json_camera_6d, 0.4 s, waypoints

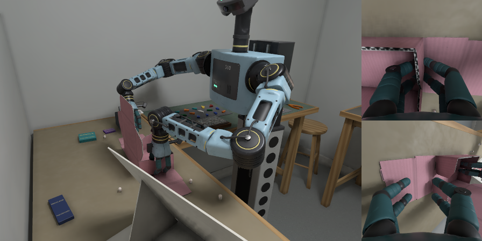R -223 40 1131, 27 94 -21, 38 -31 -87, 42, tips 19 -29 131, 19 29 132, -19 29 131, -19 -29 131. L -80 187 890, -6 89 45, 45 42 -79, 0, tips 19 9 129, 19 -5 129, -19 -7 131, -19 7 130. Base. Camera 521, 1 -93 -37
{"right": {"position": [-0.223, 0.040, 1.131], "rotation": [0.885, -0.153, 0.440, 0.381, -0.307, -0.872], "gripper": 0.042, "thumb": [0.019, -0.029, 0.131], "index": [0.019, 0.029, 0.132], "middle": [-0.019, 0.029, 0.131], "ring": [-0.019, -0.029, 0.131]}, "left": {"position": [-0.080, 0.187, 0.890], "rotation": [0.892, -0.157, 0.425, 0.449, 0.422, -0.787], "gripper": 0.000, "thumb": [0.019, 0.009, 0.129], "index": [0.019, -0.005, 0.129], "middle": [-0.019, -0.007, 0.131], "ring": [-0.019, 0.007, 0.130]}, "base": [0.000, 0.000, 0.000]}

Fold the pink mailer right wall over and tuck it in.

{"right": {"position": [-0.254, 0.048, 1.171], "rotation": [0.885, -0.159, 0.438, 0.390, -0.265, -0.882], "gripper": 0.043, "thumb": [0.019, -0.030, 0.131], "index": [0.019, 0.030, 0.132], "middle": [-0.019, 0.030, 0.131], "ring": [-0.019, -0.030, 0.131]}, "left": {"position": [-0.084, 0.191, 0.881], "rotation": [0.886, -0.165, 0.433, 0.381, 0.791, -0.479], "gripper": 0.000, "thumb": [0.019, -0.001, 0.126], "index": [0.019, 0.008, 0.123], "middle": [-0.018, 0.008, 0.124], "ring": [-0.019, -0.009, 0.123]}, "base": [0.000, 0.000, 0.000]}
